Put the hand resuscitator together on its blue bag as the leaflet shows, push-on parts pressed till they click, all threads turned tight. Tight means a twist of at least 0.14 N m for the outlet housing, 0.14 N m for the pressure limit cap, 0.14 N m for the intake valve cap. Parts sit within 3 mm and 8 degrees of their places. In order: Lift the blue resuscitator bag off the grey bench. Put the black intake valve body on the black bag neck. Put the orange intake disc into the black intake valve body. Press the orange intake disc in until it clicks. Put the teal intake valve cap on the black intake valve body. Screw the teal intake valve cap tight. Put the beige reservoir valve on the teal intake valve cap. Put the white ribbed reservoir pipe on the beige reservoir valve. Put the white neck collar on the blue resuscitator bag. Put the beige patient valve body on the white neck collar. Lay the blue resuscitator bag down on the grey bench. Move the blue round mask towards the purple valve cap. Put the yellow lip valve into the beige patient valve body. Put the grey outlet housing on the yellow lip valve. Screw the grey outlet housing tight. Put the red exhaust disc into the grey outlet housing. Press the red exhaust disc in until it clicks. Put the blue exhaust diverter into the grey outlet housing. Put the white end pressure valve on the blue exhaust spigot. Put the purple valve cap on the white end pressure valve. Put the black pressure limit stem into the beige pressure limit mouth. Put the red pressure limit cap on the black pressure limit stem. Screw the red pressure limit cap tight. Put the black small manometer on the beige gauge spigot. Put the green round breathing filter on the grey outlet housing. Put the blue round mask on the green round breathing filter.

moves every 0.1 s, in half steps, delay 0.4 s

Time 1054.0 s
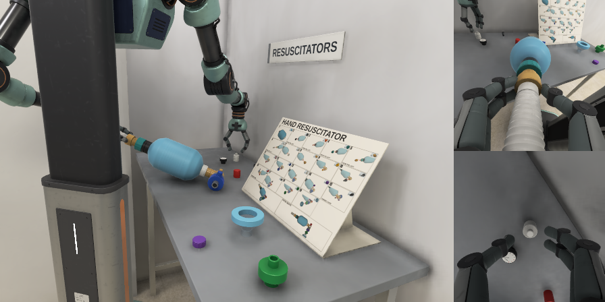C515 R514584581500600500598500479046t500468645i512531647m488531647e493504507 L407561512588546491495489401032t500524644i512475646m488476646e334505447

hold
hold
R499498498
hold
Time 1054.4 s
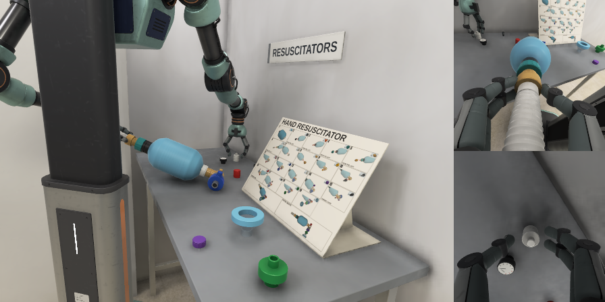C515 R514591581500600500598501479046t500468645i512531647m488531647e493501511 L407561512588546491495489401032t500524644i512475646m488476646e334505447

hold
Rt500504500i500496500m500496500
Rt500512500i500488500m500488500
Rt500512500i500488500m500488500
Rt500502500i500499500m500499500
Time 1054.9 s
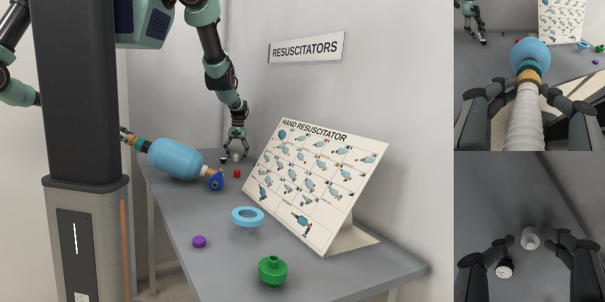C515 R514592581500600501598500478046t500468645i512531647m488531647e493500512 L407561512588546491495489401032t500524644i512475646m488476646e334505447

Rt500511496i500491497m500491497
Rt500504500i500496500m500496500
Rt500512496i500490497m500490497
Rt500525488i500480492m500480492
Rt500537476i500470485m500470485
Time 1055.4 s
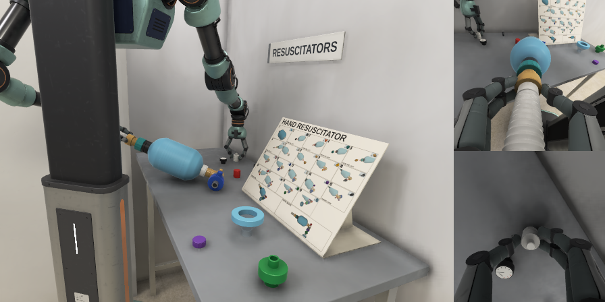C515 R514592581500600501598500479025t500479645i512521647m488521647e493500512 L407561512588546491495489401032t500524644i512475646m488476646e334505447

Rt500534478i500472486m500472486
Rt500534479i500470486m500470486
Rt500534479i500469485m500469485
Rt500534478i500468484m500468484
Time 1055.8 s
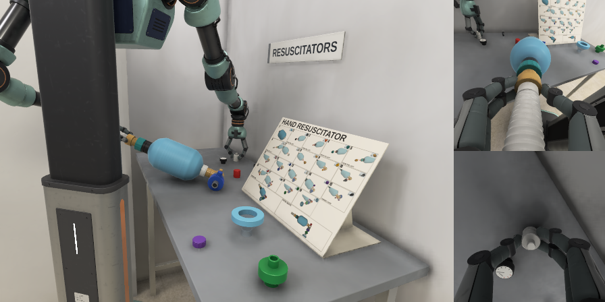C515 R514592581500600501598500479019t500482644i512518646m488518646e493500512 L407561512588546491495489401032t500524644i512475646m488476646e334505447

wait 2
R500482500
R500464500
R501436496
R500414489
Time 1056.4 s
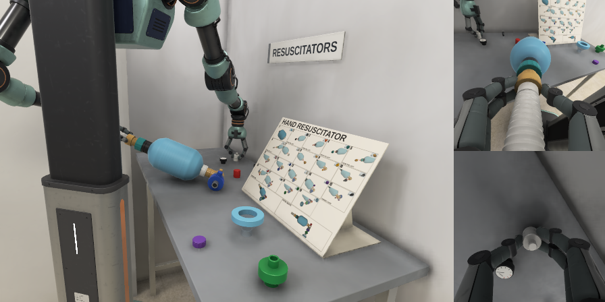C515 R514592581500600501598500479017t500484643i512518646m488518646e493500512 L407561512588546491495489401032t500524644i512475646m488476646e334505447

R499400473
R495398455501502502500
R489400438
R482400426498500501500
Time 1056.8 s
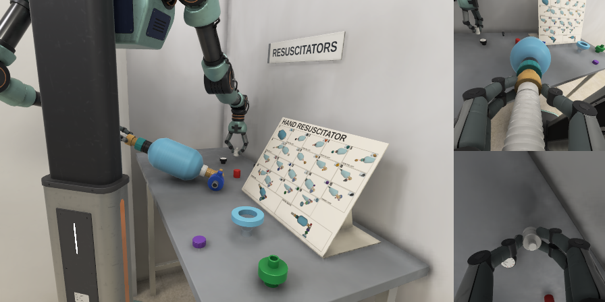C515 R514583581500600501598500478017t500484643i512518646m488518646e493503508 L407561513588546490495489401032t500524644i512475646m488476646e334505447

R479418429498498501500
R483438440498498501500
R489466463
R495486485
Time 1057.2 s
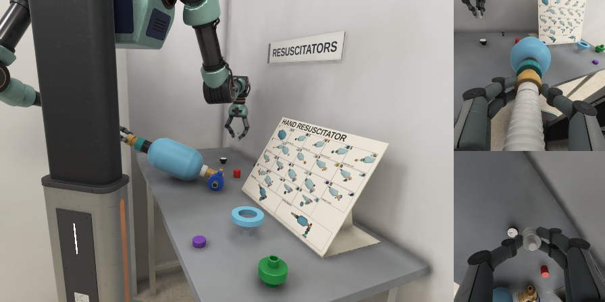C515 R513563572499600502597501478017t500484643i512518646m488518646e493510496 L407561512588546491495489401032t500524644i512475646m488476646e334505447

hold
R500498500
hold
hold
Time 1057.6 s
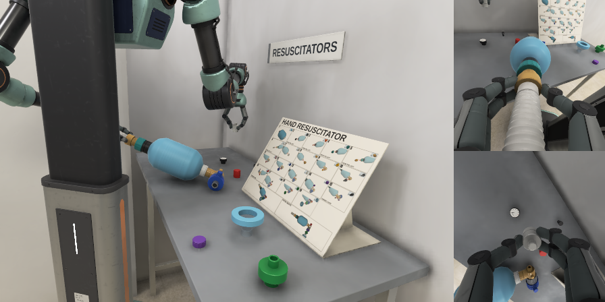C515 R510552561499600501598501479017t500484643i512518646m488518646e494514486 L407561512588546491495489401032t500524644i512475646m488476646e334505447

hold
L500498500 B499500499
L499498503 B497500498
L498498507 B496499498
L496498506 B495499497
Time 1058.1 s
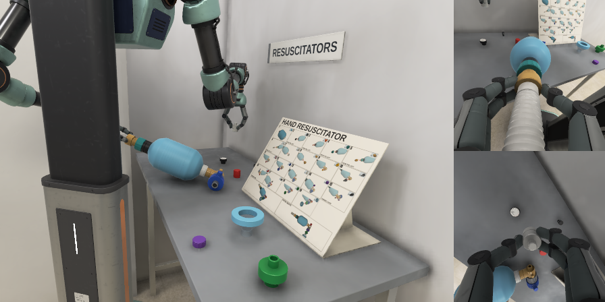C515 R510552561499600501598501479017t500484643i512518646m488518646e494514486 L407561512588546491495489401032t500524644i512475646m488476646e334505447

L496498508502498499500 B494499496
L498498511 B492499495
L496498514 B491498495
L495498517500498500500 B490498494
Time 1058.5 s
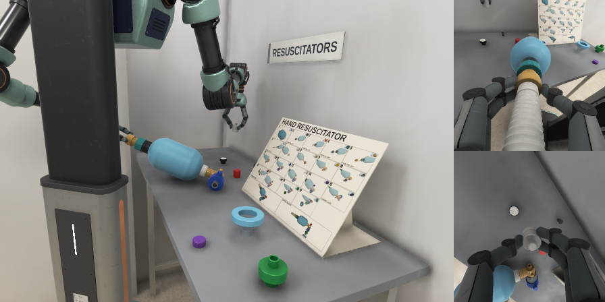C515 R510552560499600501598501478017t500484643i512518646m488518646e494514485 L407561513588546490495489401032t500524644i512475646m488476646e334505447

L495498517 B490498494
L496498518500496500500 B489498493
L495498521 B488498492
L493498524502496499500 B486498492
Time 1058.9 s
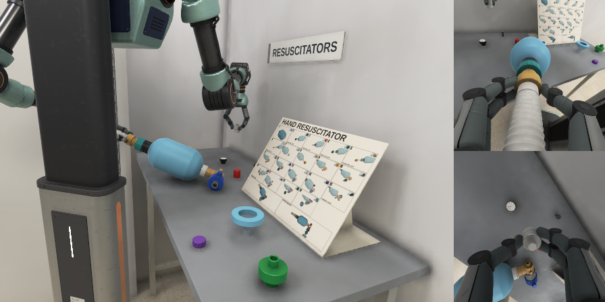C515 R512552555499600501597501477017t500484643i512518646m488518646e494514481 L407561512588546490494489401032t500524644i512475646m488476646e332506447

L494496525 B486498491
L493498524500496500500 B485497491
Rt500534479m500468483 L492498526 B485497490
L493498528501496502500 B484497490
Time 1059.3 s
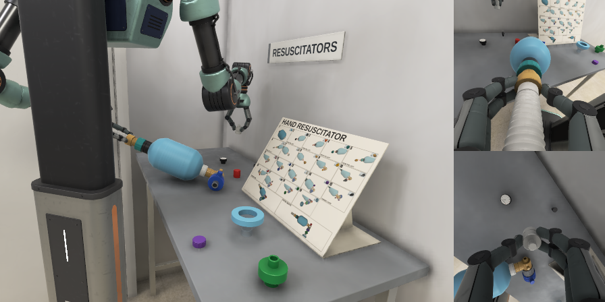C515 R514552549499600501597501475017t500484643i512518646m488518646e494514475 L407561512588546490495489401032t500524644i512475646m488476646e331507447

L494496530502496499500 B484498490
L494498530502496499500 B483498490
L491498529500496500500 B483497489
L492498531500496500500 B482497489
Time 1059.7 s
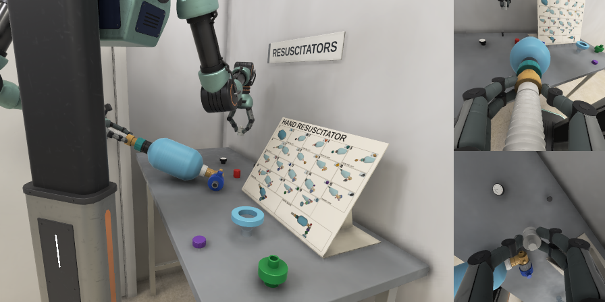C515 R516552539499600501596501472017t500484643i512518646m488518646e494514466 L406561512588546490495489401032t500524644i512475646m488476646e329508447

L492498532502496499500 B482497489
L494498530503496501500 B482497489
L492498531500496500500 B482497489
L492498532500496500500 B482497489
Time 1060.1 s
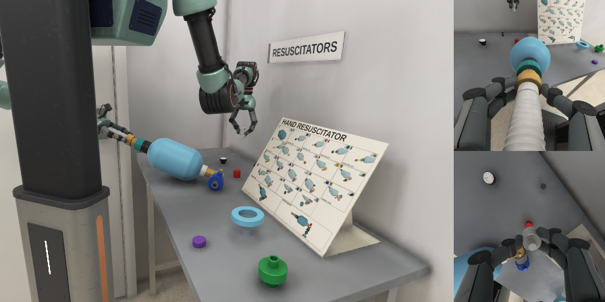C515 R518552529499600501595501469017t500484643i512518646m488518646e494514457 L406561512588546490495489401032t500524644i512475646m488476646e326509447

L492498531500496500500 B482497489
L493498528500496500500 B483497489
L494498530500496500500 B483497489
L494498530502496499500 B483497489
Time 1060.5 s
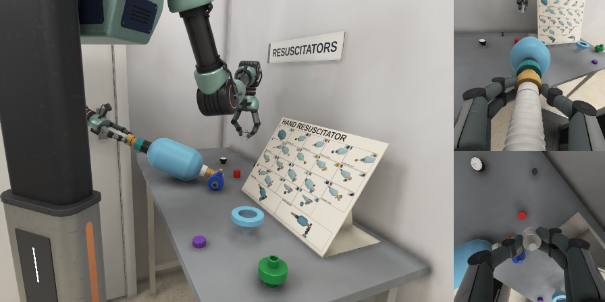C515 R519552519499600501594501466017t500484643i512518646m488518646e494514447 L406561512588546490495489401032t500524644i512475646m488476646e324510447

L493498528 B484497490
L495496527500496500500 B484498491
L494496525 B485498491
L494498525501496502500 B486498491
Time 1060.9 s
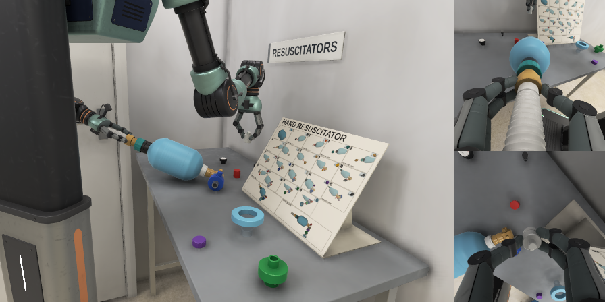C515 R521552508499600501593501463017t500484643i512518646m488518646e493514437 L406561511588546490495489401032t500524644i512475646m488476646e323511448

L493498524 B487497491
L495498521502498499500 B487498492
L495498521502498499500 B488498493
L495498517500498500500 B489498493
